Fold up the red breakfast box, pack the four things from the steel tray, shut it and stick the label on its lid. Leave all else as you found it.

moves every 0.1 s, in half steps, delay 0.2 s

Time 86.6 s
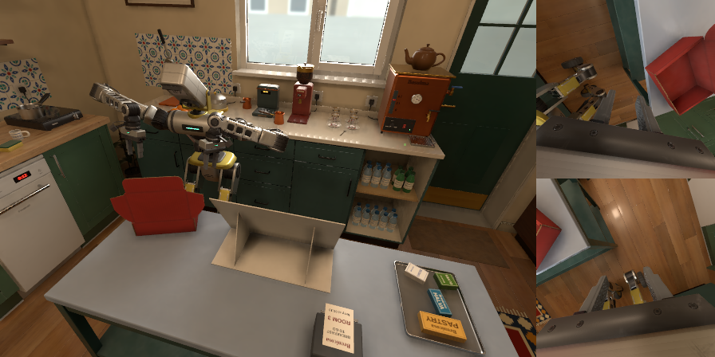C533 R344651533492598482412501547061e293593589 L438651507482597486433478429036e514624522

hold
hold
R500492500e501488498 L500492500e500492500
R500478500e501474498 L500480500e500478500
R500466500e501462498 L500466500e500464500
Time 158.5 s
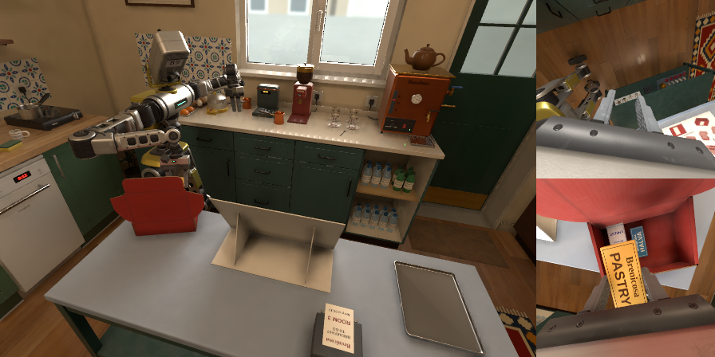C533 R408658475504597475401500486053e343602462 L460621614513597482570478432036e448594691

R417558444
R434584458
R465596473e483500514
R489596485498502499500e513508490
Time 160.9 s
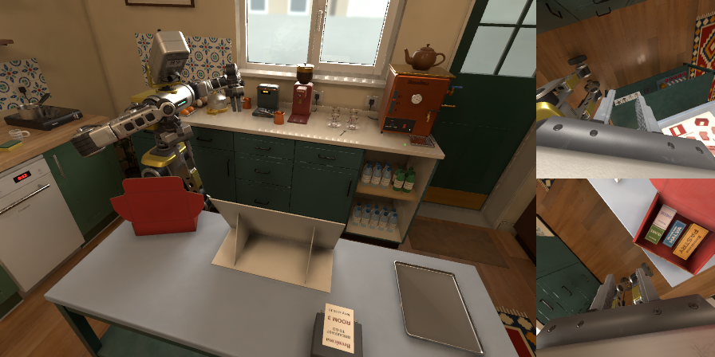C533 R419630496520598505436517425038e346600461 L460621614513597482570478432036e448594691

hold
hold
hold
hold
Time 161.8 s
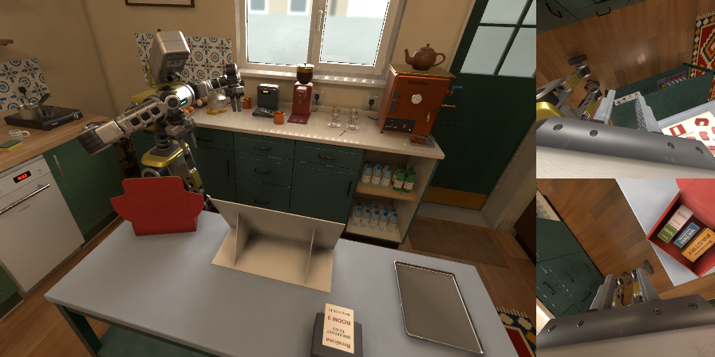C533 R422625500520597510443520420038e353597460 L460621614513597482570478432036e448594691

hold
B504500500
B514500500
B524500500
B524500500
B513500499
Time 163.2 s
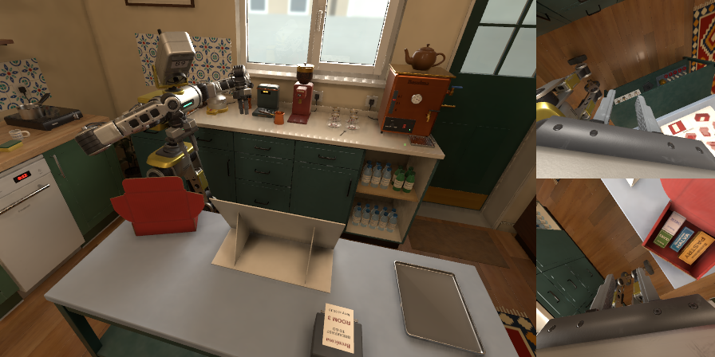C533 R423625493521597508436520425038e351597459 L472621603511597481563478426036e466594680

L501500498 B505499436
R498500499 B506499431
B506500426
B506500423
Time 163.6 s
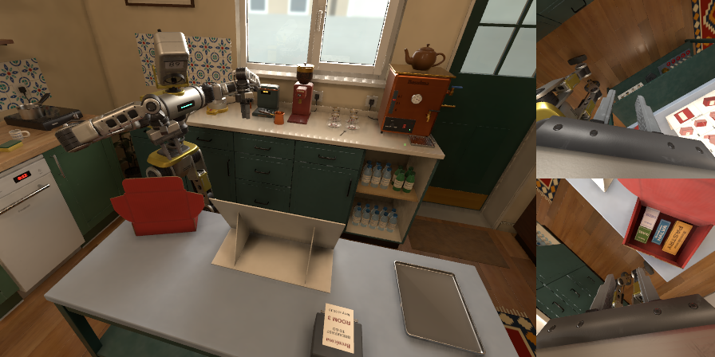C533 R408626485522597504424520438038e330597464 L475621585508597479549478416036e483594662

B507500421
L498500499 B507499420
B507499419
B507499419
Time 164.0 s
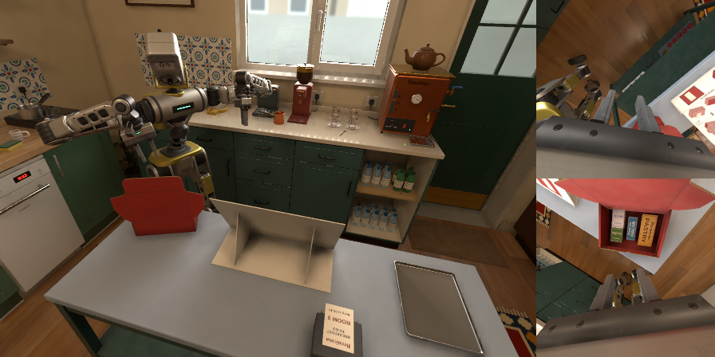C533 R385625479522597499412520457038e305597477 L474621561503598478528478407036e500594634

B507500420
B506500422
B506500425
B506499429
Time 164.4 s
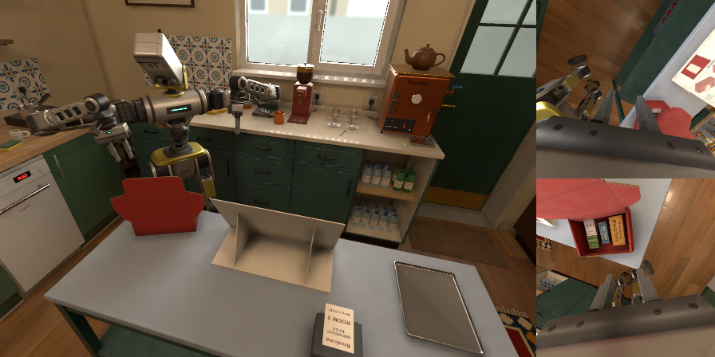C533 R361626478521597493404520480038e283597496 L467621536497598478504478403036e510594600

B506499434
B505500440
B504500446
B504500453
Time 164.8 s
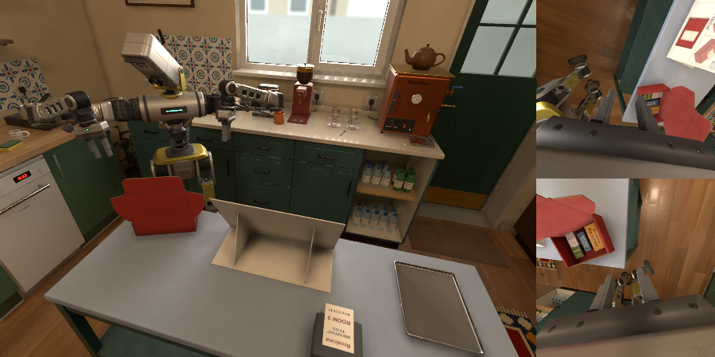C533 R339626483519597489402520501038e268597518 L455621516493598479483478404036e512594569

B503500460
R502500499 B503500468
L503500501 B502500476
L503500501 B501500484
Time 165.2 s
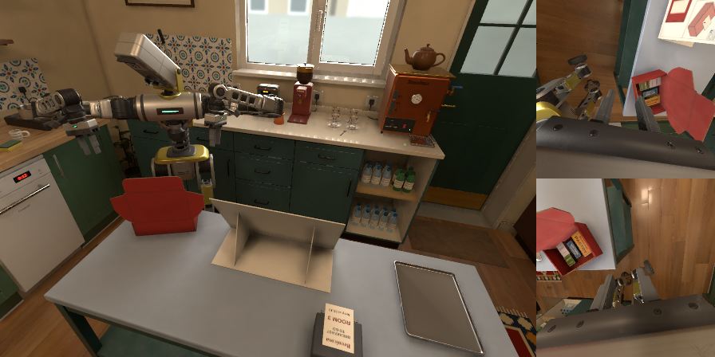C533 R326626489518597486403520516038e260597534 L445621504490598480469478407036e509594549

R502500499
L501500502
hold
hold
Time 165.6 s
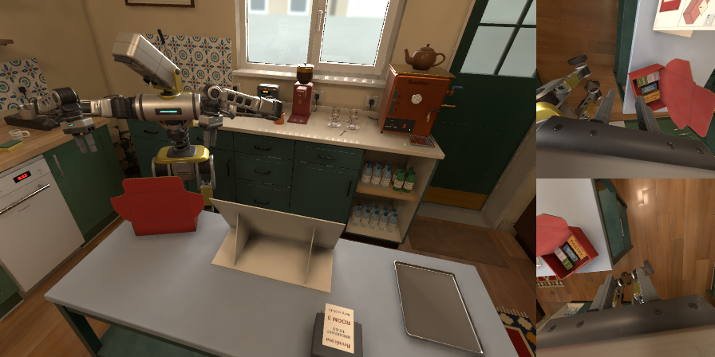C533 R322626491517597485404520521038e258597539 L442621501489598481464478409036e508594542

hold
R500502500 L500502500
R500512500e500512500 L500512500e500512500
R500526500e500526500 L500526500e500526500
R500538500e500538500 L500538500e500538500
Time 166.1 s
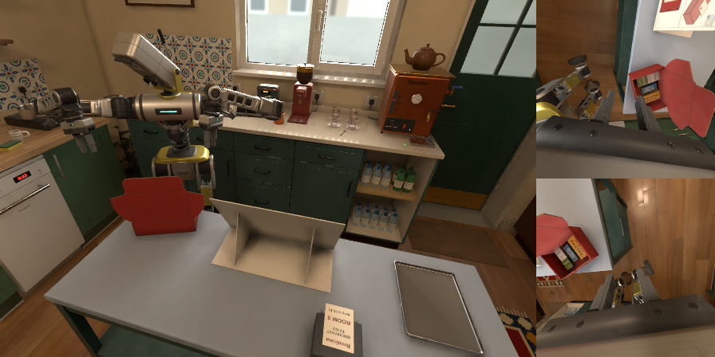C533 R322626491517597485404520521038e258597539 L442621501489597481464478409036e508594543

R500548500e499544503 L500548500e501544502
R500552500e499546503 L500552500e501546502
R500548500e499544503 L500548500e500546500
R500542500e500542500 L500542500e500542500
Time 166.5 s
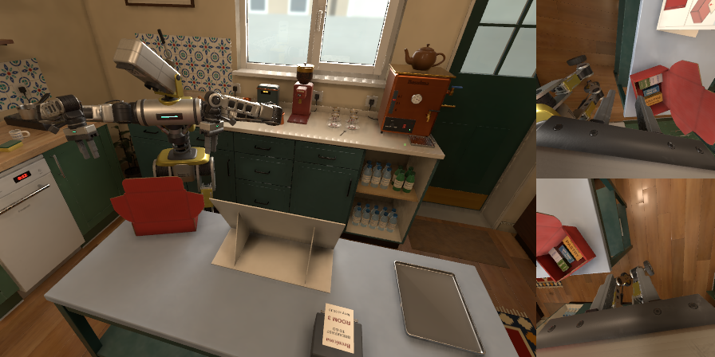C533 R322634491517598485404520521038e258605539 L442630501489597481464478409036e508602543

R500540500e500542500 L500540500e500542500
R500542500e500542500 L500542500e500542500
R500540500e500542500 L500540500e500542500
R500540500e500542500 L500540500e500542500
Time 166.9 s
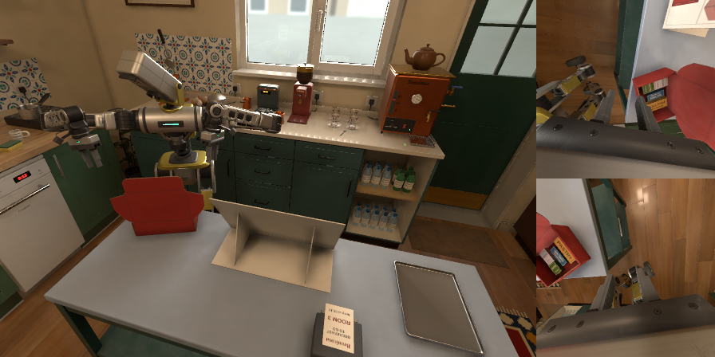C533 R322644491517597485404520521038e258614540 L442640501489597481464478409036e508612543

R500540500e501542497 L500538500e499542498
R500532500e502542495 L500532500e498538496
R500518500e501526497 L500518500e499524498
hold
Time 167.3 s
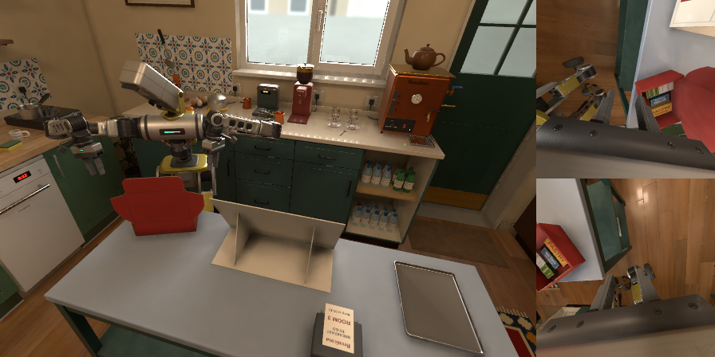C533 R322653491517597485404520521038e258624539 L442649501489597481464478409036e508621543

hold
hold
hold
hold
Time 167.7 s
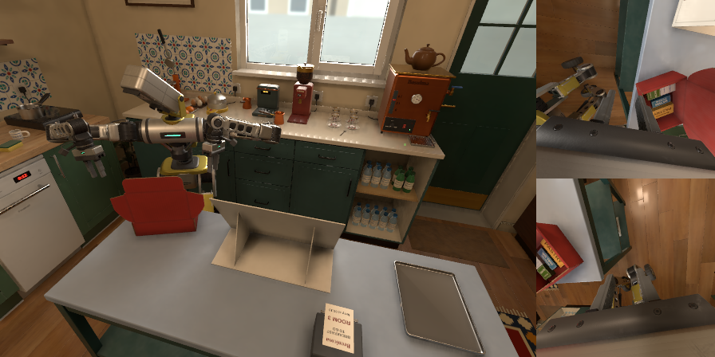C533 R322655491517597485404520521038e258627539 L442651501489597481464478409036e508624542

E508499
R500500500 E532498
E564496
E593494
E607494
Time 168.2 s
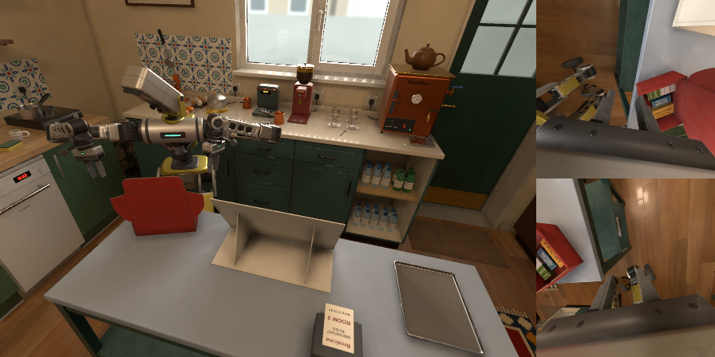C533 R322655491517597485404520521038e258627539 L442651501489597481464478409036e508624543

E601494
E576496
hold
hold
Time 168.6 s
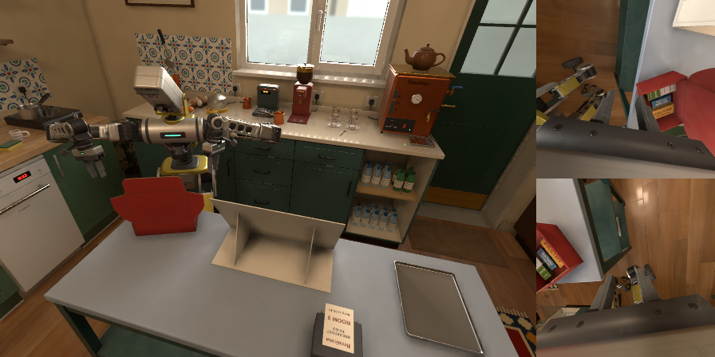C533 R322655491517597485404520521038e258627539 L442651501489597481464478409036e508624543

hold
hold
hold
hold
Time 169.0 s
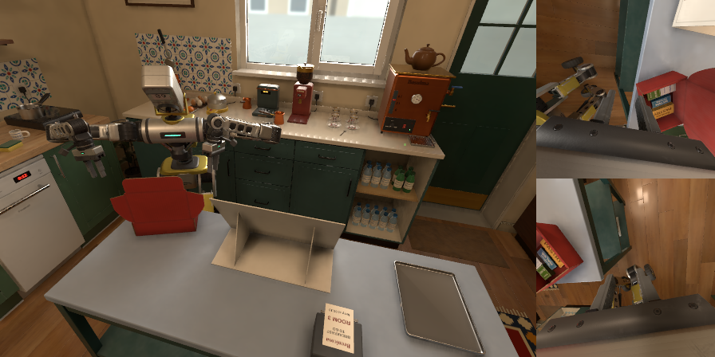C533 R322655491517597485404520521038e258627539 L442651501489597481464478409036e508624543

hold
R530482470525518481500 L509486449511484512500
R563464438548538462500 L516470399519470523500
R575458419559544455500 L521468378523464525500
R575454423557544453500 L518466381523464525500
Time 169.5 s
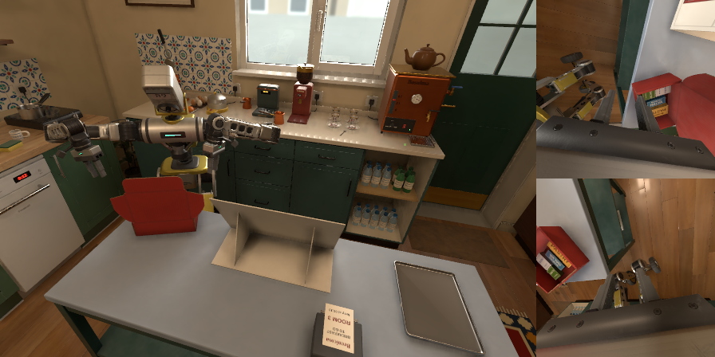C533 R326652487526597495409526532038e259626535 L443648494484598485473481406036e507624541

R573452425555544455500 L516464383521464525500
R571452423554544457500 L516466383521466525500
R572450419555544455500 L498484383516472518500
R570448417555544453500 L477504390509482511500
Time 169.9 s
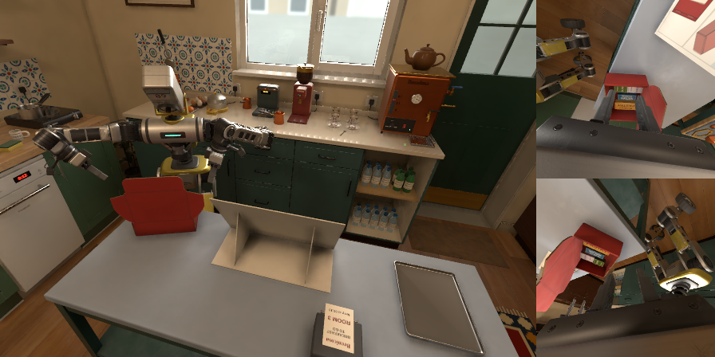C533 R343642470559578520436529571038e269622516 L447641468468595495502496400036e498623527

R568448412557544455500 L475510428503490505500
R571448411554544457500 L490504472
R578460414541534465500
R577476420528522475500
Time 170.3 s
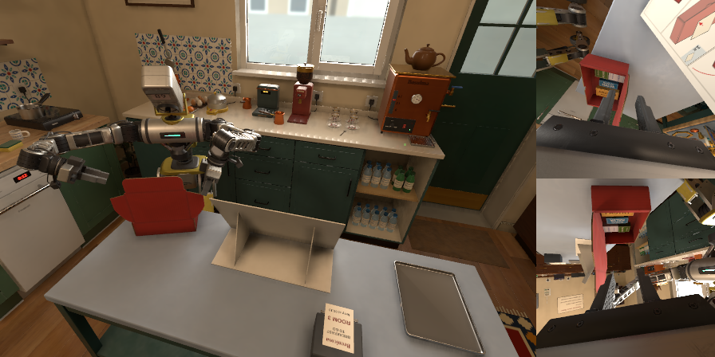C533 R358631451587543523471508596038e279624504 L444641449461592498514504401036e484620514

R551490448514512488500
R519496482
R500498500498502500500
hold
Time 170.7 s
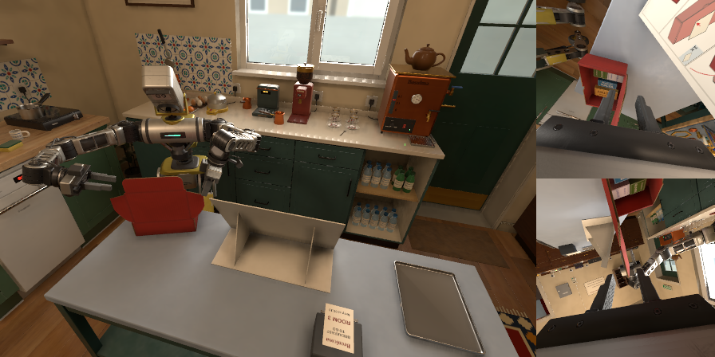C533 R372627438595526516486493599038e292626494 L445641449461592498514503401036e483620514

R502502500 L500504500
R520506505500500500500e502494498 L490524499500502502500
R539510507502500500496 L480546497500502502497
R549514509 L476558499502502500500
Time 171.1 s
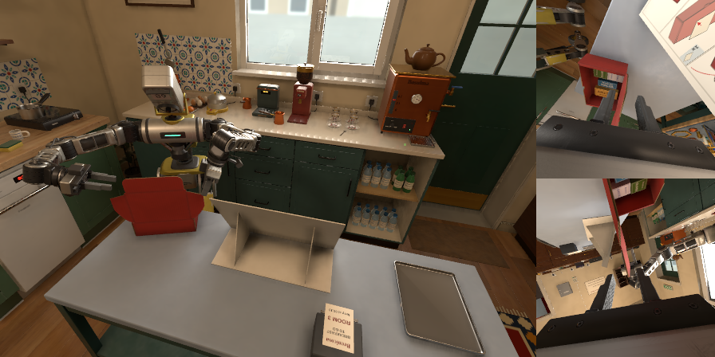C533 R372627438595526515486493599038e291626495 L444642449461592497514503401036e484620514

R547514508500500500463 L476556499500502500466
R529508506 L484536500500500500500
hold
hold
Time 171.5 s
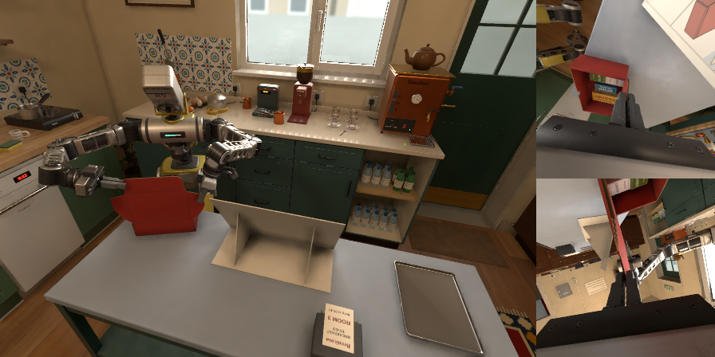C533 R381629440595526515486493599002e294626493 L439653448461592498512503401003e484626513

R506504501498500500500
R505506509472500496500
R504506517441500492500
R503512525415500488500
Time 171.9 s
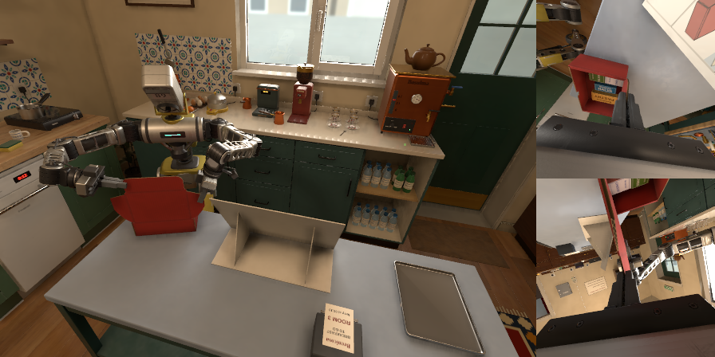C533 R382629440596526514487496599002e294626493 L439653449460592497513503401002e485626514

R502518529399500486500
R502524529389498487500
R503530525387500487500
R504528515405500489500
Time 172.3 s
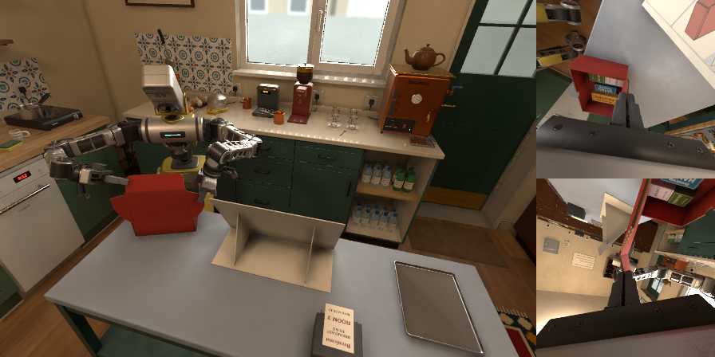C533 R381630445598520498490559580002e283632500 L439653449461592497513502401002e485626514

R505526507428500492500
R506522503440500494500
R506522503438500494500
R508528501421502489500
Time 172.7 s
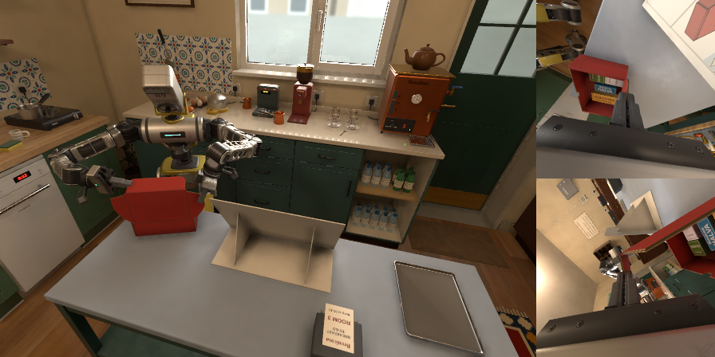C533 R380635449599507489497596528002e278644506 L439653449461592497513503401002e485626514

R506530497411502488512
R506514497468502498500
R506490499543500508519
R492474501585500514500
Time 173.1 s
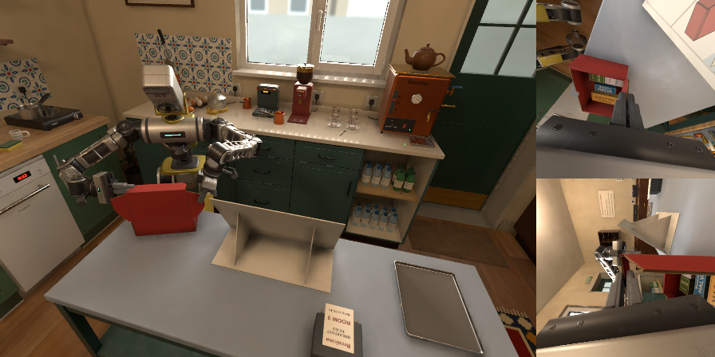C533 R381640449599493489504597476015e281658509 L439653449461592497513503401002e485626514

R476472497595500515506
R450476495564490521500
R432482497523474525500
R440494498480460530500
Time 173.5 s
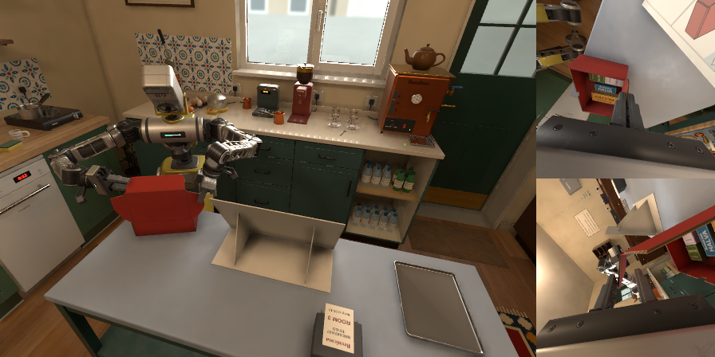C533 R378635449599510491494594532032e277645508 L439653449461592497513502401002e485626514

R464506497450448529500
R480514495435442530500
R485518494432442527503
R485520492432444527500e552460461
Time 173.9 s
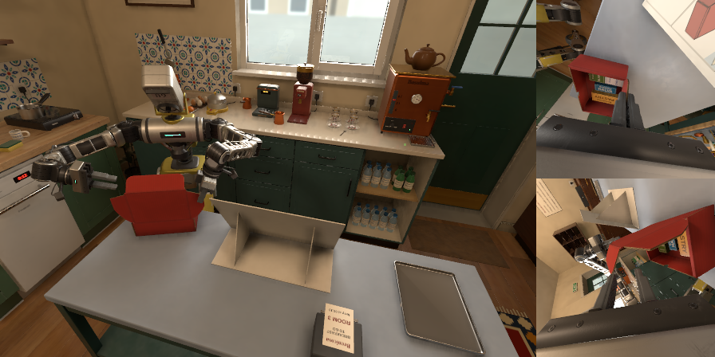C533 R366634448593533516466594507032e282637502 L439653449461592497513503401002e484626514

R485520490434444527500e548456470
R485518488434444525500
R484520486432444525500
R484522484432444525500
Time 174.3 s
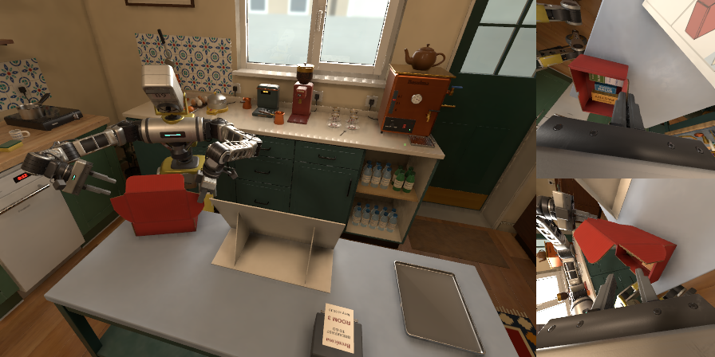C533 R363638447573562528459573446035e293629493 L439653449461592497513503401002e484626514

R488524482434444525500
R499532480434446525500
R509542479439450522500
R522550485462468515500
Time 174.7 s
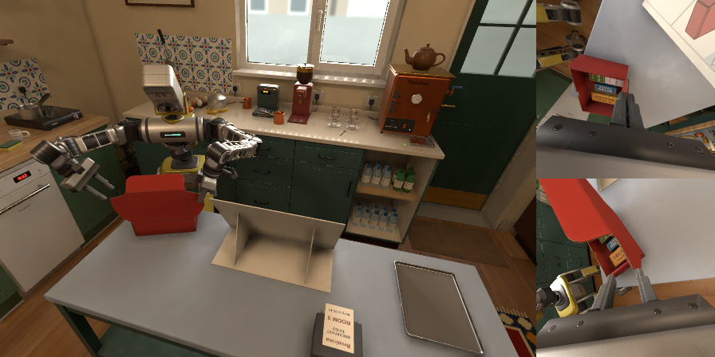C533 R360643443548586515481527406035e298624491 L439653449461592497513503401002e485626514

R533554492487490506465
R527536496
R510514497
R502502500500500498500
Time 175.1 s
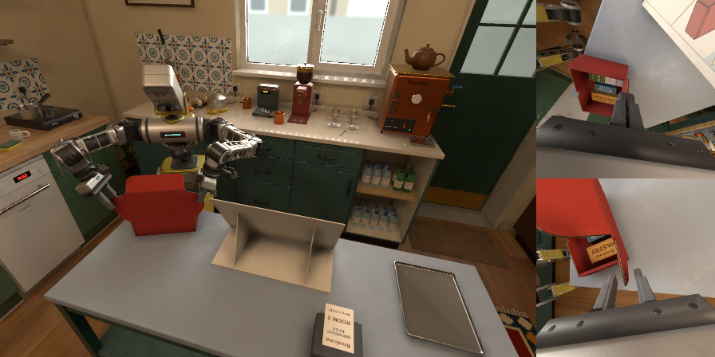C533 R365653441538592503499503400015e299626491 L439653449461592497513503401002e485626514

R502502502500504498500 L496510501500498500500
R502502512498530500500 L492510513498468500500
R505502525494558499500 L488510527496434499500e554504546
R510502532496576499500 L482510532496414499500
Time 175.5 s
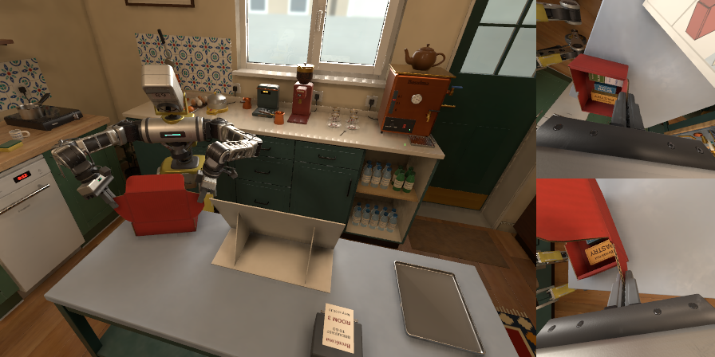C533 R365654441538592500494502400002e299626490 L439653449461592495517502401002e485626514

R514502530500582500500e478480515 L478510529500408500500
R521502525502584500500e495474505 L472510525502406500500
R523502523502584500500 L469510520502406500500
R525504522498582498500 L465512518498410502500
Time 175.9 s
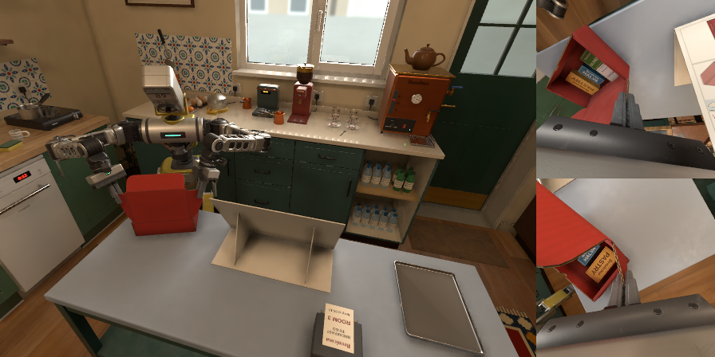C533 R367654447532592476441499419002e291625495 L436653456473592470572499431002e495626523

R525506522492578497500 L466516516492414501500
R525510524485572494500 L468518516484422502500
R521514523477562491500 L472522516477432503500
R511522526467538489500 L481530520466458501500
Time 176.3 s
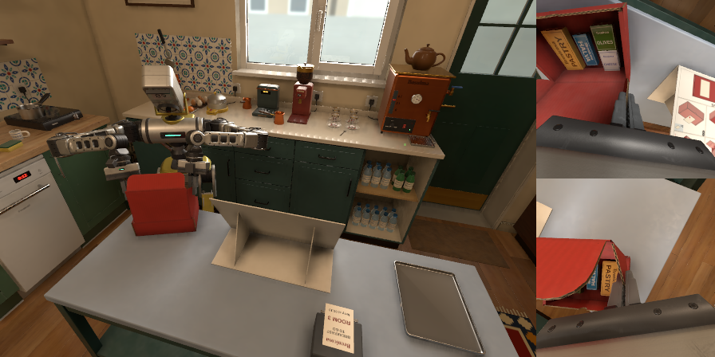C533 R372654452514589457406499467002e295621493 L429653460498589454600498491002e492621521

R500530528455514492500 L491538525454484498500
R496534528450502493500 L496542528450496493500
R497536524450500493500 L499542524452500494500
R497530520458500494500 L498538518460500495500e497532494
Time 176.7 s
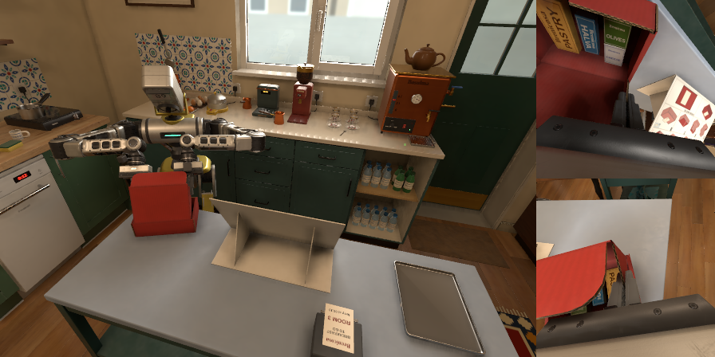C533 R374659458508570429401501489002e298622492 L425658465511570429599501517002e489622518

R500526514466500495500 L498532512468498496500e491528489
R503522510472500496500e526496489 L497528510472498496500e478498481
R501518508476500497500e534456488 L499524508478500497500e471458478
Re523458493 L501514504490500497500e478458485
